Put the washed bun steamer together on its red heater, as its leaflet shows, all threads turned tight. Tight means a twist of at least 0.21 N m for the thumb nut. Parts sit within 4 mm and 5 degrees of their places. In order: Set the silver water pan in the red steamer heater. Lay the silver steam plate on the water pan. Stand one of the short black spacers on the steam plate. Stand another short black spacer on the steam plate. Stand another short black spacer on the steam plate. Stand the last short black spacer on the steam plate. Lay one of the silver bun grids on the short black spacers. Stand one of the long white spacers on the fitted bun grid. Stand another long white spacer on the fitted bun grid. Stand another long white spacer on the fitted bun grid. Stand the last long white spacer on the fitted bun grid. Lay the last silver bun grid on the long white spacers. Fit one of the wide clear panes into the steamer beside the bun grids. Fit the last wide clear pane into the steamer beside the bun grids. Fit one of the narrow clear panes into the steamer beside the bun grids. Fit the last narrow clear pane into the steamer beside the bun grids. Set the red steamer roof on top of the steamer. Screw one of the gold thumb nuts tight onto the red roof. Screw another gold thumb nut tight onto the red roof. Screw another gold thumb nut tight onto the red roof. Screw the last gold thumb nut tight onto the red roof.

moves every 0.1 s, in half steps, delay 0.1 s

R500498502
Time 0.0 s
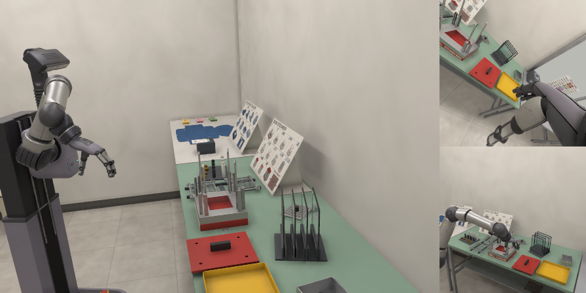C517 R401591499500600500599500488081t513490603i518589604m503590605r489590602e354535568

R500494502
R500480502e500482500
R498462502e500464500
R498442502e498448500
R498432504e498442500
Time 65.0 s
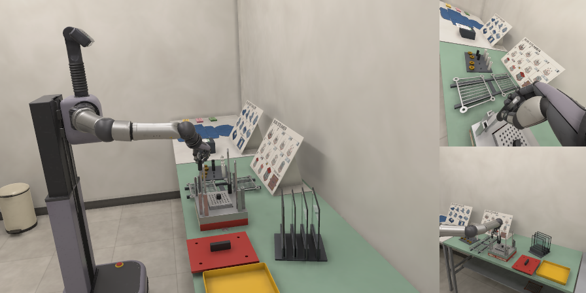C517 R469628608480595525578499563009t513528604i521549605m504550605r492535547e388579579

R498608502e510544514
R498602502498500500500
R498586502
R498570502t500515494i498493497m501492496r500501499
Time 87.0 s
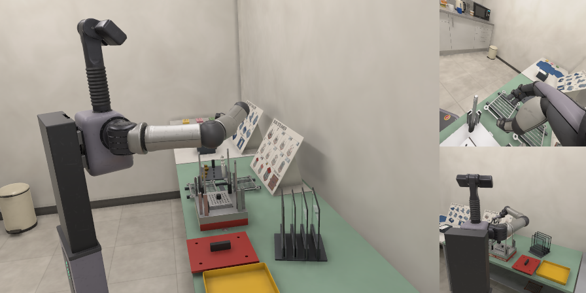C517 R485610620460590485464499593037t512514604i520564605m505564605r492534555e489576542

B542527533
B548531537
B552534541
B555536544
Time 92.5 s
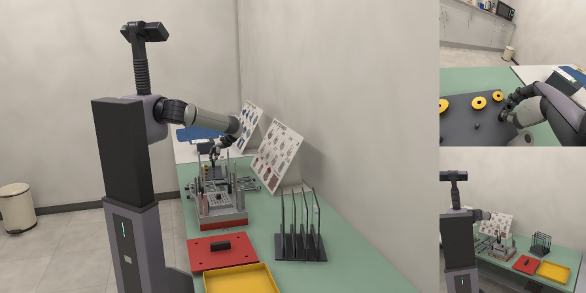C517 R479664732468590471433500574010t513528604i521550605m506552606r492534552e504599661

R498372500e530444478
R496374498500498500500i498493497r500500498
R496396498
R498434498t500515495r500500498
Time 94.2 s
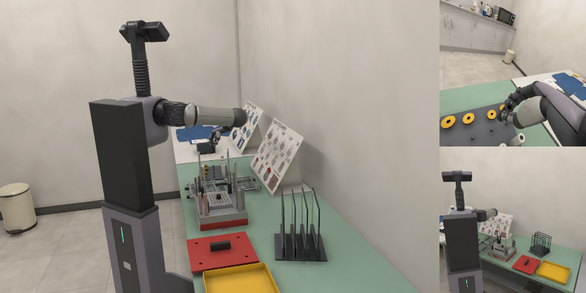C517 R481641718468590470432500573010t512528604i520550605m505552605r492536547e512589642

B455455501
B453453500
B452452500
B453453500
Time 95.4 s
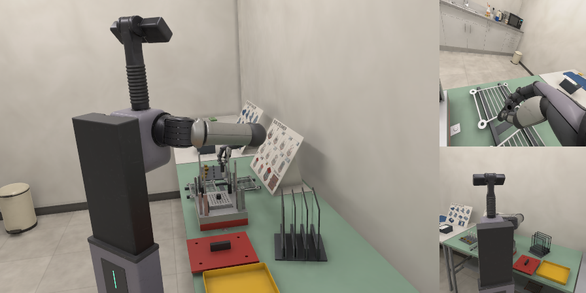C517 R493641643468590471432500573010t512528604i520550605m505552605r492536547e524589567

hold
hold
hold
hold
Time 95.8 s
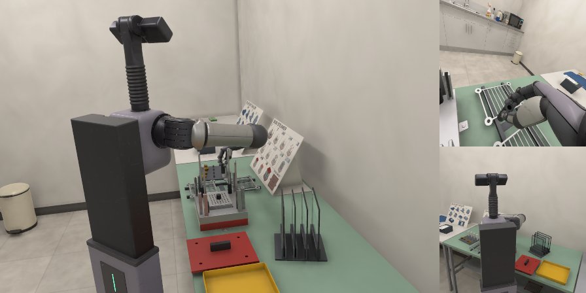C517 R493641642468590470432500573010t512528604i520550605m505552605r492536547e524589567

hold
hold
hold
hold
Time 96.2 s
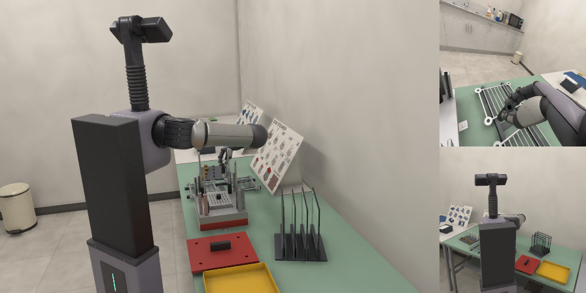C517 R493641641468590471432500573010t512528604i520550605m505552605r492536547e524589566

R498472492500492500500
R500440480502484500500
R501400468502472500500
R503372458502464498500
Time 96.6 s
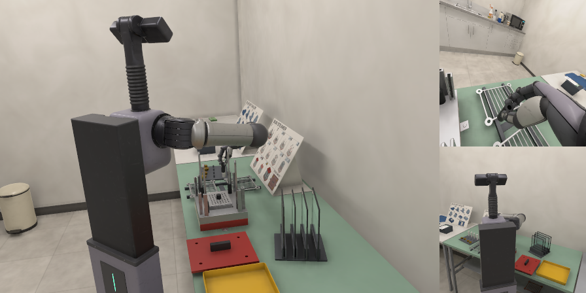C517 R494636640469590469428499570010t512528604i520550605m505552605r492536547e525585565

R503354452502460498500e510444490
R505346448502456498500
R505346440502450500500
R507354428502444500500
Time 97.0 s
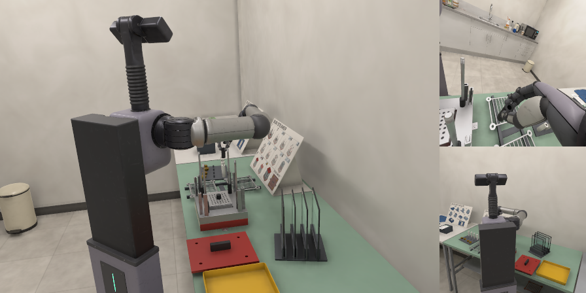C517 R495614632478591465415499552010t512528604i520550605m505552605r492536547e526576564

R510376408502434500500
R514404388502424500500
R518438370504416502500e509460452
R520466358504412502500e511458434
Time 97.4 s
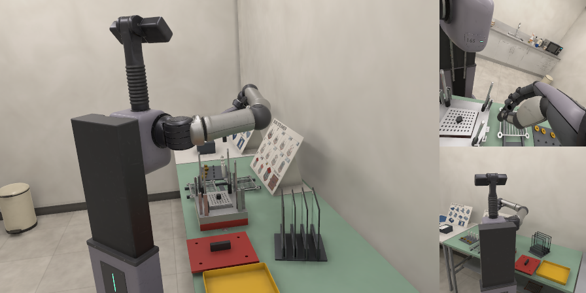C517 R497596620489592461403499524010t512528604i520550605m505552605r492536547e527570561

R520486352502412502500e509452422
R520498350502410502500e503438410
R518508352502412504500t501514495m499490495r500501500e490420402
R516516358502416506500e480414402
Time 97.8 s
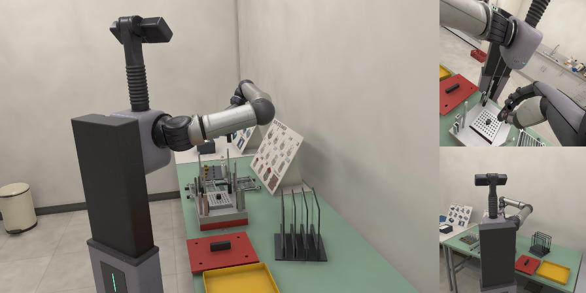C517 R501592597508593463403499477010t512528604i520550605m505552605r492536547e528562549

R512528386500434506500e481436420
R509536422500454504500e485462444
R503532458e492484472
hold
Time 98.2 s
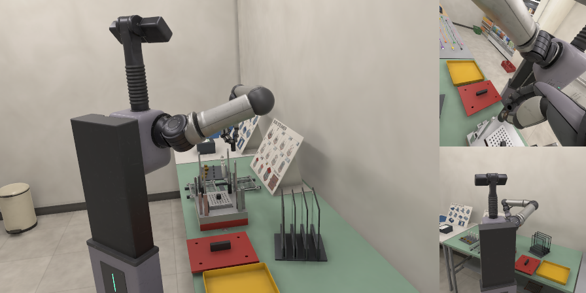C517 R504596578520593470419498441010t512528604i520550605m504551605r492536547e526551536

hold
R498502498
hold
hold
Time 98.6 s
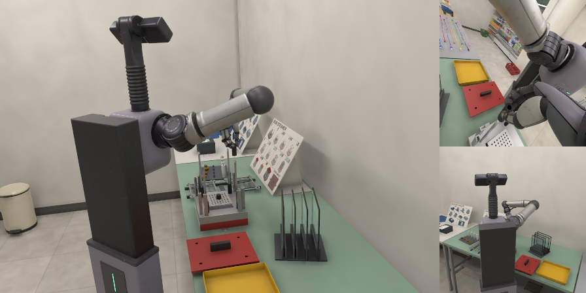C517 R505599576521593471422497437010t512528604i520550605m504551605r492536547e525550534

hold
hold
R498506502498500500500
R498514502496498498500e498494510
R498518504e498490510
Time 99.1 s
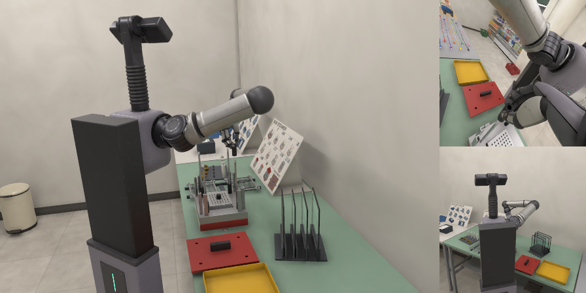C517 R505599576521593470422497437010t512528604i520550605m504551605r492536547e525550535

R498520504t500514495e496486512
R498518502498500498500e496488510
R498520500e496490508
R498520500e496490508
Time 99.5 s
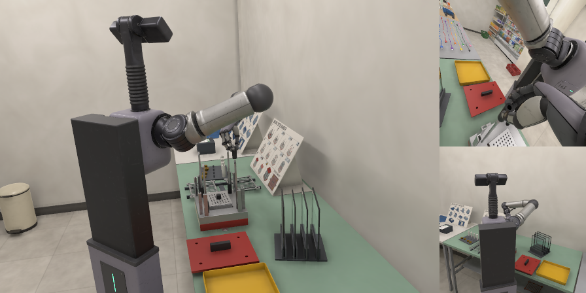C517 R505602576522593469423497437010t512528604i520550605m504551605r492536547e525548537

R498518500e496490506
R498512502
hold
hold
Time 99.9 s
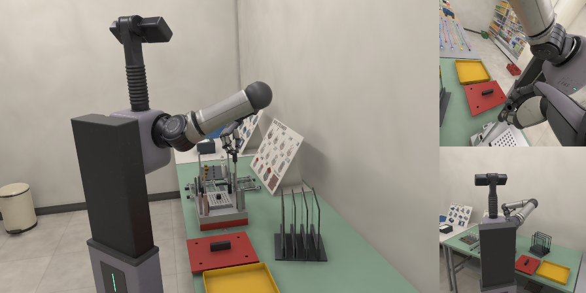C517 R505605576522592469423497437010t512528604i520550605m504551605r492536547e524547538

hold
hold
R498508500506500502500
R496520500510500502500
R498538498510500502500
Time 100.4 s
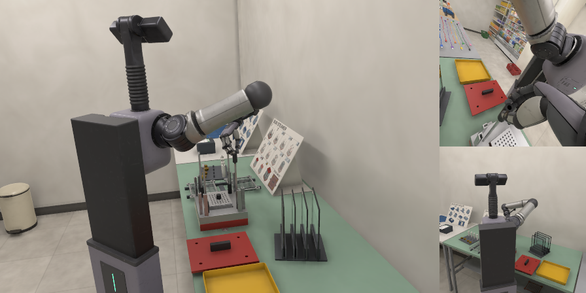C517 R505606576521593470423497437010t512528604i520550605m504551605r492536547e525548537

R498554498508500502500
R498578498t499515495
R498594500
R498604500502500500500
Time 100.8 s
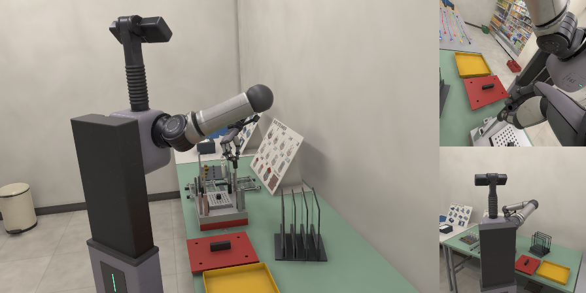C517 R505613576520594474423499437009t512528604i520549604m504551605r492536547e525550537

R498608500
R498610500
R498610500502500500500e511544536
R496608500
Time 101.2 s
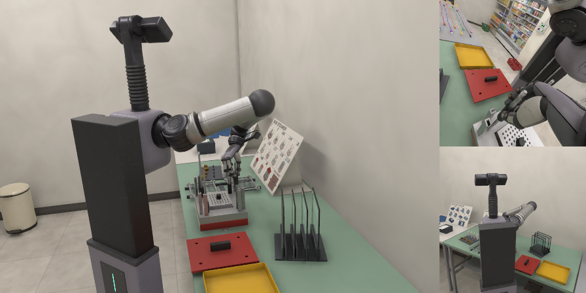C517 R505633576520594474423499437010t512528604i520549604m504551605r492536547e528557544

R496602500
R496586500502500500500
R498568500m500492497
R498552500
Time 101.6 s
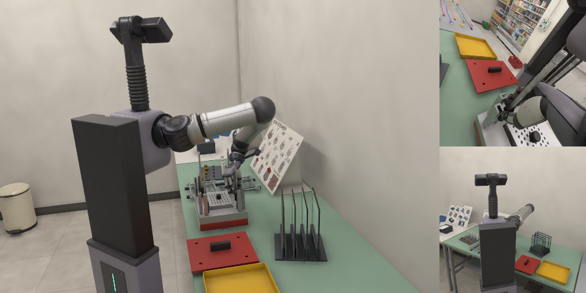C517 R505649576520595474422499437010t512527604i519549604m504551605r492536547e528563550

R498538500
R498524500
R498512500
hold
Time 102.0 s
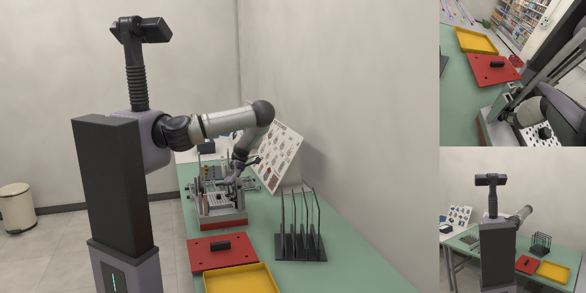C517 R505655576520595475422500437010t512528604i519549604m504551605r492536547e528565552

hold
Rt500512496i500497499m500493497
R498498500t500504499i500499500m500498499
Rt500499500i500501500m500501500
R498494498t500498500i500502500m500502500
R498472498t500497500i500504500m500503500
R498442500t500496500i500505500m500504500e501478468
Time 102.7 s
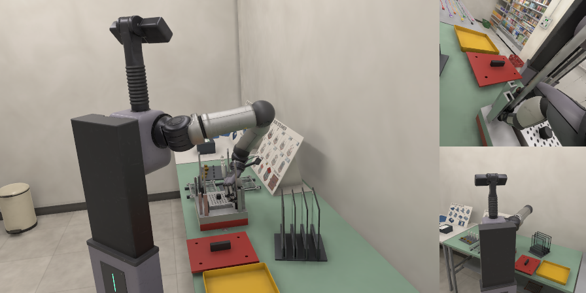C517 R505654576520595475422500437014t512525604i519550604m504553605r492536547e528565551

R498402500t500488500i500515501m500512500r500499504
R498372502500502500500t501481500i500525500m500519500r500497505
R500362506502520500500t501475500i500527500m500525500r500498505
R502368512502540500500m501519500r500499504
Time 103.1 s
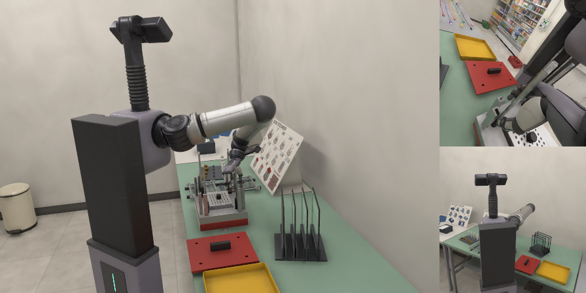C517 R505637576520595475421500439052t512508605i520574605m504572605r492534551e528558543

R508388520504560500500i500508500r500500504
R512410528506574500500
R517424534506582500500
R517432538508586498500
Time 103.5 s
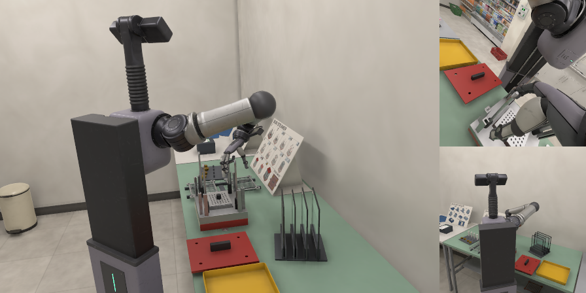C517 R507621580510596473404502471073t513496604i520582605m505582605r492534555e527555533

R517434538508588498500e493514440
R517436538508588498500
R517436536508588500500
R517436536508586500500
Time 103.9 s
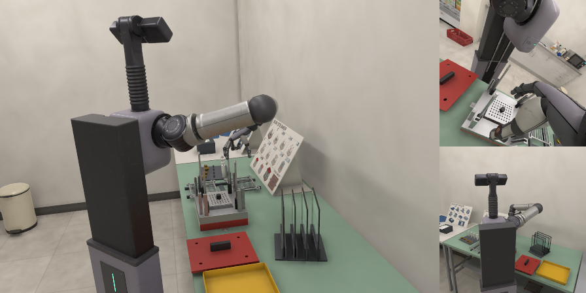C517 R509611586498597475402503519073t513496604i520582605m505582605r492534555e525557523

R517434536508586500500
R517434536506588498500
R517434534506588498500
R515436534508588498500
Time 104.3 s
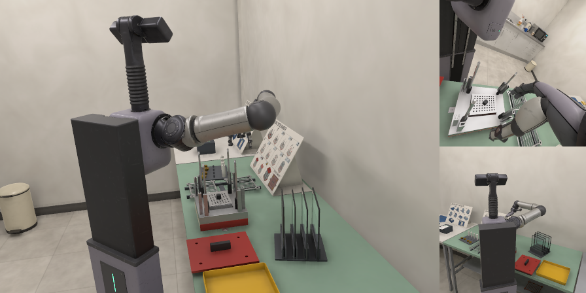C517 R512600592489598482422502563073t513496604i520582605m505582605r492534555e523560515

R515436534508586498500e491540462
R513436536508586500500
R515436536508586500500
R513438534508584500500
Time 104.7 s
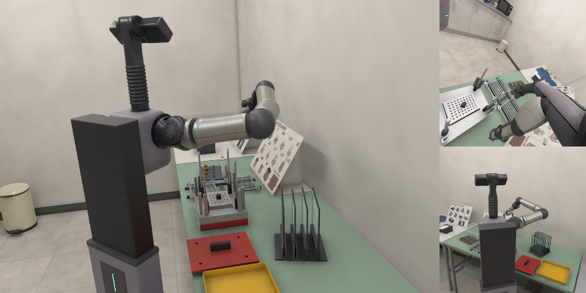C517 R515590597484598493459500591073t513496604i520582605m505582605r492534555e522565509

R510446528508572498500
R506456522506558498500e498506494
R504472516504536500500e500506496
R502486508502520500500e502508502
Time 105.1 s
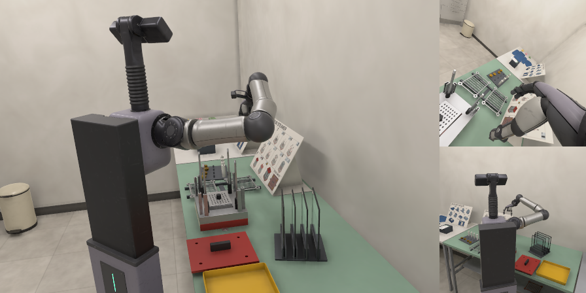C517 R516583601484599502493496600073t513496604i520582605m505582605r492534555e522566508

R500494504e500504498
Re500502500
hold
hold
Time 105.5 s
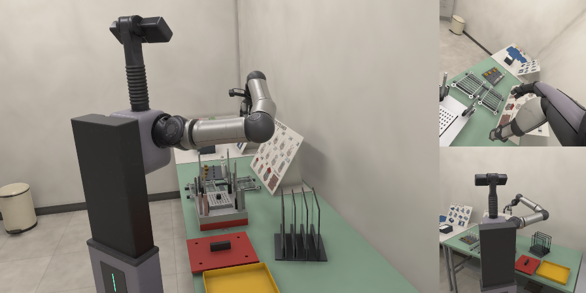C517 R516582602484599503497496600073t513496604i520582605m505582605r492534555e522566508

hold
B500504498
B500510494
B500517489
B501523484
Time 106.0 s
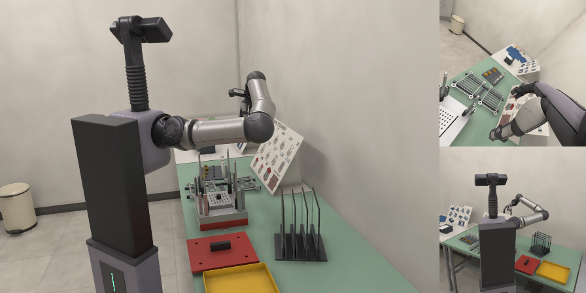C517 R515582602484599504498496600073t513496604i520582605m505582605r492534555e518566509

B501530480
B501536476
B501542472
B501548468
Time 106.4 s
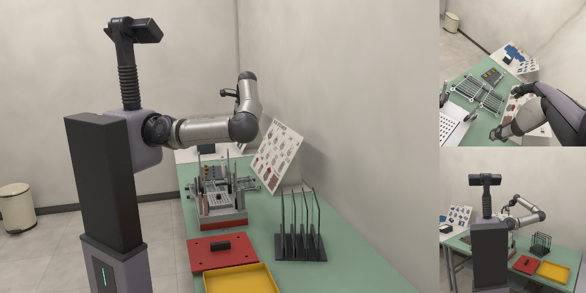C517 R507582604484599505504496600073t513496604i520582605m505582605r492534555e503566511

B501553465
B502557462
B503561459
B503565456
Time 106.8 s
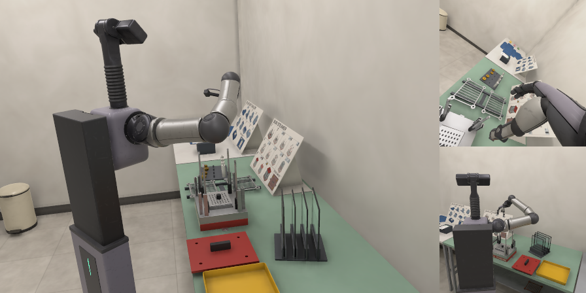C517 R494582609485599506515496599073t513496604i520582605m505582605r492534555e479566517

B503568454
B503570453
B503571452
B503573451
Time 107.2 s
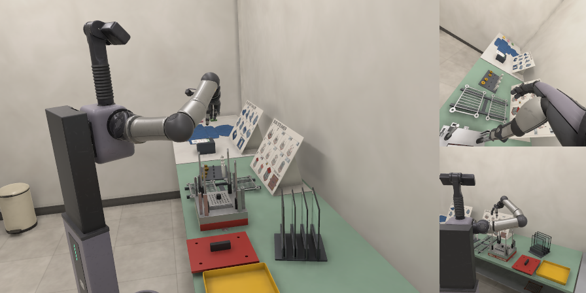C517 R479582616486599508528496596073t513496604i520582605m505582605r492534555e451566528

B504573451
B504573451
B503572452
B503571453
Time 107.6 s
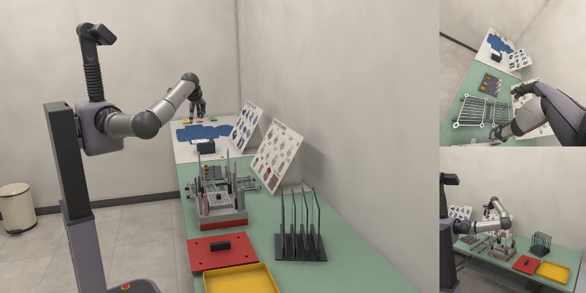C517 R466582626487599510541496591073t513496604i520582605m505582605r492534555e430566539

B503568454
B503565456
B502562459
B502558461
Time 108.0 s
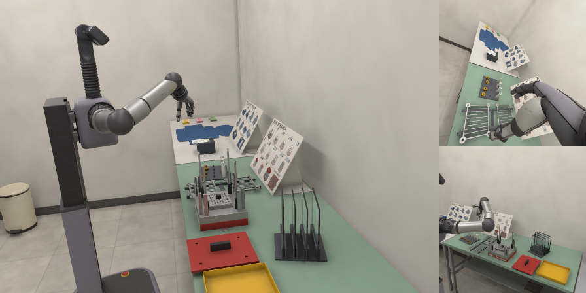C517 R452582639489599512554496584073t513496604i520582605m505582605r492534555e400566561

B502553464
B502548467
B501543471
B501538475
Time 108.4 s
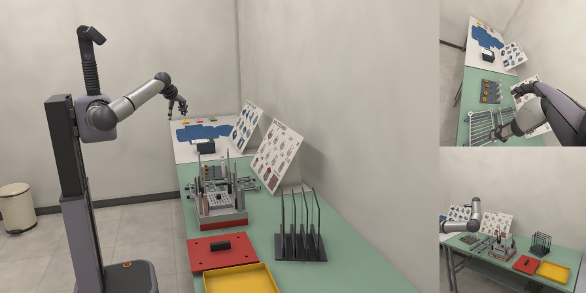C517 R443582649490599513563496578073t513496604i520582605m505582605r492534555e385566576

B500531480
B500524484
B500518488
B500512492
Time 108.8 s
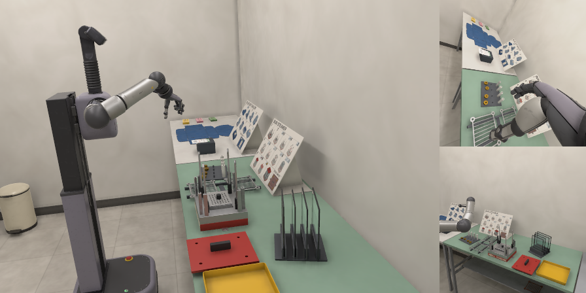C517 R439582655491599513567496574073t513496604i520582605m505582605r492534555e377566584

hold
hold
hold
hold
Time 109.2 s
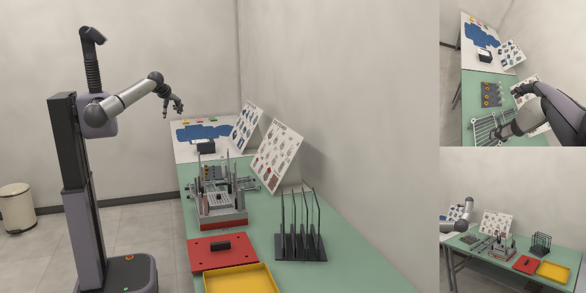C517 R439582656491599514568496573073t513496604i520582605m505582605r492534555e376566585

hold
hold
hold
hold
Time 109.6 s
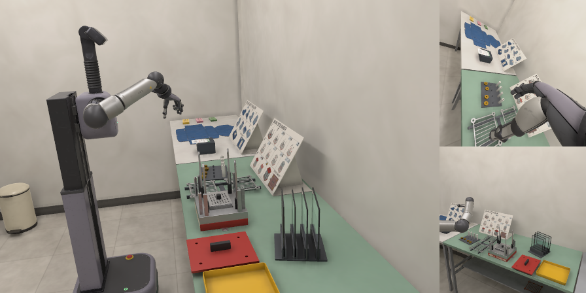C517 R439582656491599514568496573073t513496604i520582605m505582605r492534555e376566585

hold
hold
hold
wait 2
R510522506498516500500
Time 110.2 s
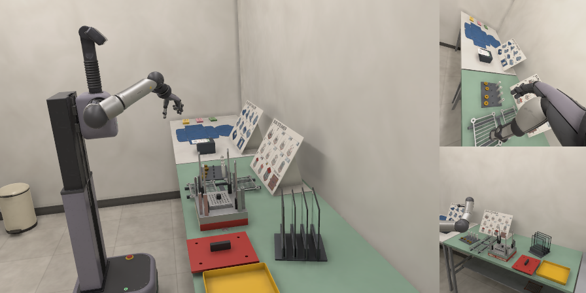C517 R439582656491599514568496573073t513496604i520582605m505582605r492534555e376566585

R524546510496532500500
R540578515496554498500
R552600519494570498500
R558614521494578498500
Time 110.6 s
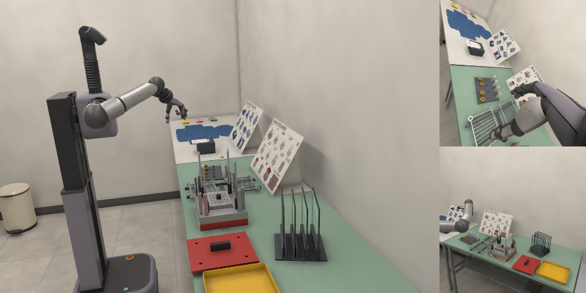C517 R444592657494599513584498555073t513496604i520582605m505582605r492534555e377566586

R560618521494584496500
R562622523492584496500
R562622523492586496500
R562624523492586496500e615452584
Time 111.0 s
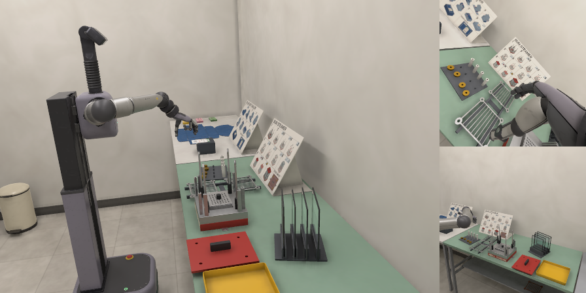C517 R454612660500600510599499512073t513496604i520582605m505582605r492534555e387558592

R564624523494586494500e626474602
R564622525494586494500e630498618
R564622525494586494500e626520630
R564622525492586494500e616542638
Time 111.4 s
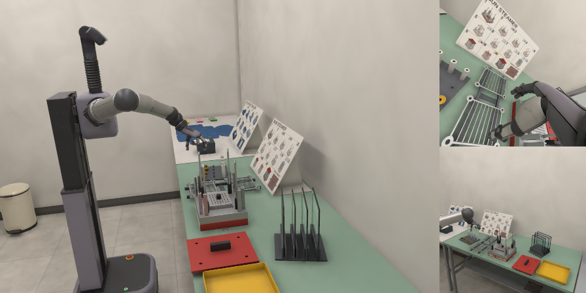C517 R465631663505600505594497465073t513496604i520582605m505582605r492534555e407556609

R562622525492586496500e600562640
R550616523492586496500e580576635
R534606521494584498500e560586623
R500584514494584498500e540578599
